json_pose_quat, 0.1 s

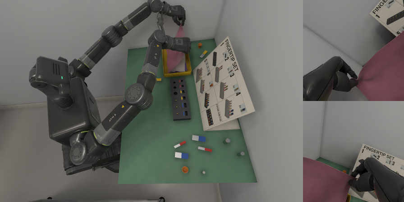R 711 116 200, 37 17 -91, 86 -43 27, 0, tips 14 40 125, 20 52 126, 6 45 63, -10 43 56, -22 41 51. L 786 314 205, 32 4 -95, -88 38 -28, 0, tips 12 -38 125, 17 -52 126, 6 -45 63, -10 -43 56, -22 -42 51. Base. Camera 366 -441 846, 5 46 -89, 92 -38 -14
{"right": {"position": [0.711, 0.116, 0.200], "rotation": [0.031, 0.819, 0.534, 0.207], "gripper": 0.000, "thumb": [0.014, 0.040, 0.125], "index": [0.020, 0.052, 0.126], "middle": [0.006, 0.045, 0.063], "ring": [-0.010, 0.043, 0.056], "little": [-0.022, 0.041, 0.051]}, "left": {"position": [0.786, 0.314, 0.205], "rotation": [0.145, -0.550, 0.819, -0.074], "gripper": 0.000, "thumb": [0.012, -0.038, 0.125], "index": [0.017, -0.052, 0.126], "middle": [0.006, -0.045, 0.063], "ring": [-0.010, -0.043, 0.056], "little": [-0.022, -0.042, 0.051]}, "base": [0.000, 0.000, 0.000]}

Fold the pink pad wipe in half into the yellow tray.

{"right": {"position": [0.712, 0.116, 0.201], "rotation": [0.034, 0.820, 0.532, 0.209], "thumb": [0.017, 0.056, 0.120], "index": [0.020, 0.037, 0.120], "ring": [-0.011, 0.043, 0.056], "little": [-0.021, 0.041, 0.051]}, "left": {"position": [0.787, 0.313, 0.204], "rotation": [0.146, -0.548, 0.820, -0.076], "thumb": [0.017, -0.056, 0.119], "index": [0.020, -0.035, 0.119], "middle": [0.006, -0.044, 0.063]}}
